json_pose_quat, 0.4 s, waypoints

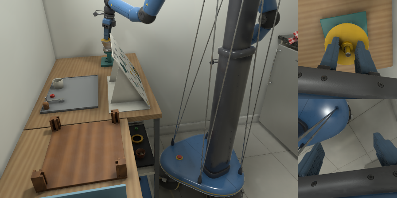R 143 -215 739, 10 0 -99, 76 -64 8, 94. L 609 402 1033, 14 16 -98, 76 -65 0, 32. Base. Camera -874 897 1420, 77 -41 -49, -48 -88 -2
{"right": {"position": [0.143, -0.215, 0.739], "rotation": [0.023, 0.904, 0.424, 0.045], "gripper": 0.094}, "left": {"position": [0.609, 0.402, 1.033], "rotation": [0.042, -0.903, -0.416, -0.095], "gripper": 0.032}, "base": [0.000, 0.000, 0.000]}

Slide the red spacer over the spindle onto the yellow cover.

{"left": {"position": [0.610, 0.405, 1.082], "rotation": [0.046, -0.903, -0.416, -0.097]}}
